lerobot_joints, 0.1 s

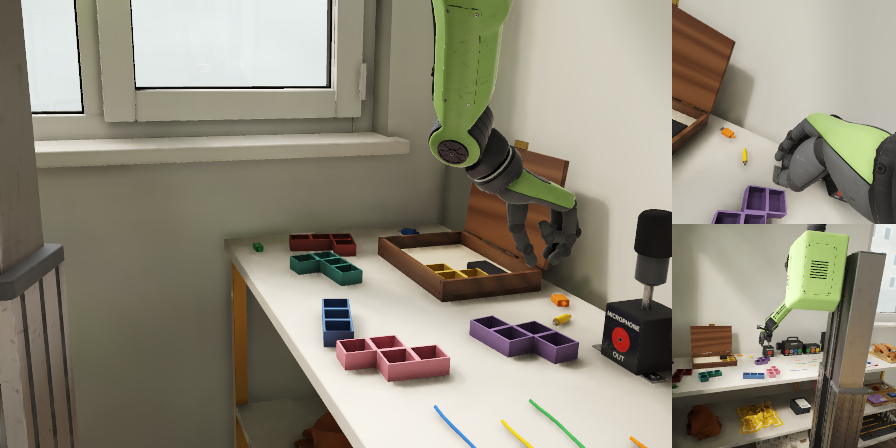R joints -51 69 84 -44 134, 209 -669 880, 12 -15 -98, 17 -97 17, 13, tips 15 33 125, 24 61 126, 6 61 125, -10 41 66. Torso joints 838. Base. Camera -696 -394 1154, 97 0 -25, 1 -100 2
{"j1.pos": -51.3, "j2.pos": 69.2, "j3.pos": 84.4, "j4.pos": -43.5, "j5.pos": 134.1, "grip.pos": 13, "thumb_x.pos": 15.2, "thumb_y.pos": 33.0, "thumb_z.pos": 124.7, "index_x.pos": 24.1, "index_y.pos": 60.7, "index_z.pos": 125.7, "middle_x.pos": 6.4, "middle_y.pos": 60.7, "middle_z.pos": 125.1, "ring_x.pos": -10.0, "ring_y.pos": 40.5, "ring_z.pos": 65.7, "t1.pos": 838.0, "forward.pos": 0.0, "left.pos": 0.0, "turn_left.pos": 0.0}

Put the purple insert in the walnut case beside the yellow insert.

{"j1.pos": -49.3, "j2.pos": 66.2, "j3.pos": 78.8, "j4.pos": -30.7, "j5.pos": 126.9, "grip.pos": 13, "thumb_x.pos": 15.2, "thumb_y.pos": 33.1, "thumb_z.pos": 124.7, "index_x.pos": 24.1, "index_y.pos": 60.3, "index_z.pos": 125.7, "middle_x.pos": 6.4, "middle_y.pos": 60.7, "middle_z.pos": 125.1, "ring_x.pos": -10.0, "ring_y.pos": 39.9, "ring_z.pos": 65.0, "t1.pos": 837.9, "forward.pos": -0.1, "left.pos": 0.0, "turn_left.pos": 0.0}
